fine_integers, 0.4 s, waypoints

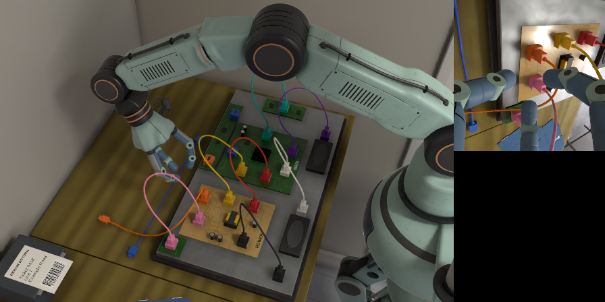R 514 88 946, -51 5 -86, -76 43 48, 31, tips 0 -24 147, 21 12 147, -21 12 147. Base. Camera 174 781 1907, 20 -61 -76, -95 -32 0
51422,8823,94589,14080,-22784,-4551,3133,0,-2354,14674,2080,1161,14668,-2060,1160,14693,0,0,0

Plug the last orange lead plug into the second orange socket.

52892,8557,95390,8276,-26677,-4029,3149,0,-2318,14695,2045,1161,14690,-2129,1195,14668,2,0,0
